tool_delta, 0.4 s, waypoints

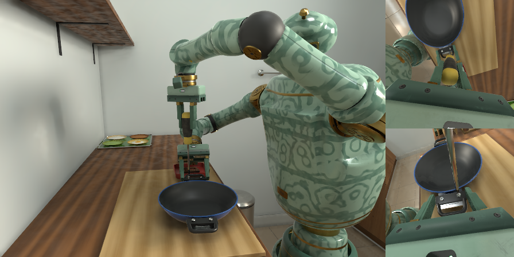R 4 313 786, 5 57 -82, -100 1 -5, 71. L -19 139 779, 2 100 2, -89 1 46, 29. Base. Camera 384, 0 19 98, 100 1 0

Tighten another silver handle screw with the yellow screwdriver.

R500500500500500500490 L500499500499500455490 B500500500
